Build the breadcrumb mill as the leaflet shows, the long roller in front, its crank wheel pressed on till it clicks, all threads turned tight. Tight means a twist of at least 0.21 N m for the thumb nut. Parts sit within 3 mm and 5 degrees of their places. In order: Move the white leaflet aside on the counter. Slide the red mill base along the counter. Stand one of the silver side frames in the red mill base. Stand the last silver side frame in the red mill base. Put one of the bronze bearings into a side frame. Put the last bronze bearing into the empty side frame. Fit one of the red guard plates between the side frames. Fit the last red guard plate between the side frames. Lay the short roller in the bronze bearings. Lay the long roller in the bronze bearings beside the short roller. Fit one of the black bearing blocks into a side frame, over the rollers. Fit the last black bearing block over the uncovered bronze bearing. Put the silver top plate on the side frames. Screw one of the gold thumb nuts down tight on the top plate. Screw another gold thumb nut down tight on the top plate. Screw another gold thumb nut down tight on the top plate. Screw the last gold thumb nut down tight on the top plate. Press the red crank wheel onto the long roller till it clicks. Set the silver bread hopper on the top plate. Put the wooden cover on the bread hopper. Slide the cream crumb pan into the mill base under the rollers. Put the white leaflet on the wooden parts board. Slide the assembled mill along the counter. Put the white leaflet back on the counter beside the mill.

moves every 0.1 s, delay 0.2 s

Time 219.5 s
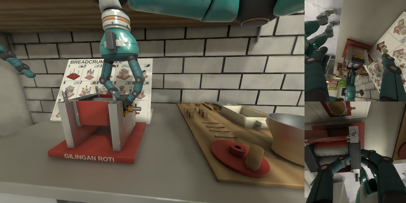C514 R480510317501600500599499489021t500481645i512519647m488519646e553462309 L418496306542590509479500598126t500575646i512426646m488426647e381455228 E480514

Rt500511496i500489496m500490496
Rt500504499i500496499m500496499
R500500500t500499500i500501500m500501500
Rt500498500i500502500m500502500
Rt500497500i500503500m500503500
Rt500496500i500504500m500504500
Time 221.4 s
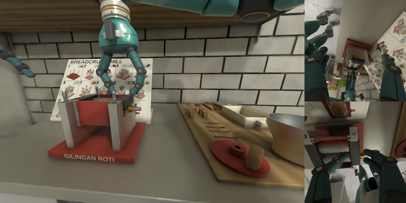C514 R480502317501600500599499489041t500470646i512527647m488528647e552456308 L418496306542590509479500598126t500575646i512426646m488426647e381455228 E480514

R500483500t500501500e498488497
hold
hold
hold
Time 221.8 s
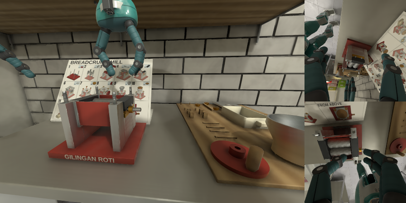C514 R481493317501600500599499489039t500471646i512527647m488528647e552450307 L418496306542590509479500598126t500575646i512426646m488426647e381455228 E480514

hold
R500500500 B500500507
B499499519
B498497534
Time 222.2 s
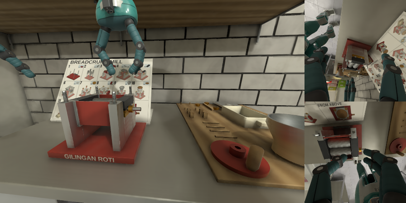C514 R481493317501600500599499489039t500471646i512527647m488528647e551450307 L418496306542590509479500598126t500575646i512426646m488426647e381455227 E480514

B497496548
B497496559
B497496567
B497495572
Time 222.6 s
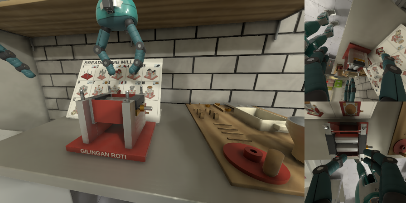C514 R481493317501600500599499489039t500471646i512527647m488528647e549450307 L418496306542590509479500598126t500575646i512426646m488426647e381455224 E480514

B497495574
B497495572
R501500500500500500500 B497496567
R500500500 B497496559
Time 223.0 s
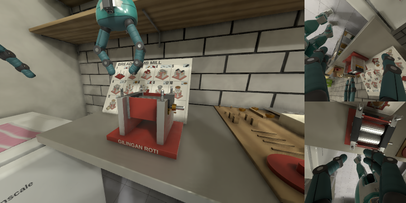C514 R480493317501600500599499489039t500471646i512527647m488528647e549450308 L418496306542590509479500598126t500575646i512426646m488426647e381455224 E480514

B497497548
B498498535
B499499521
hold
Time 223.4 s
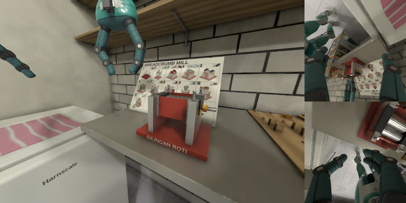C514 R481493317501600500599499489039t500471646i512527647m488528647e551450307 L418496306542590509479500598126t500575646i512426646m488426647e381455228 E480514

hold
hold
hold
hold
